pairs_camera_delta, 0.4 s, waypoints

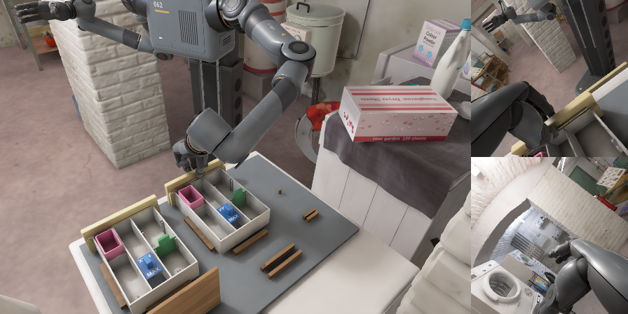R -708 -516 1155, 4 56 -83, -100 -1 -6, 96, tips 17 -13 122, 29 106 124, 6 107 125, -18 107 121. L -106 38 862, 1 78 62, 62 48 -62, 8, tips 17 -34 123, 24 -58 124, 6 -58 124, -14 -43 56. Base. Camera 646, 0 -78 -62

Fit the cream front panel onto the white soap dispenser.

R: position x=+0 y=+1 z=-1 rotation rx=+0.1 ry=+0.0 rz=+0.0 | L: position x=+2 y=+9 z=+7 rotation rx=+0.2 ry=-0.7 rz=+0.2 grip=-8 thumb thumb_x=+3 thumb_y=-25 thumb_z=-10 index index_x=-1 index_y=+14 index_z=-5 middle middle_x=+0 middle_y=+12 middle_z=-6 ring ring_x=+0 ring_y=+0 ring_z=+0 | base forward=+0 left=+0 turn_left=+0.0
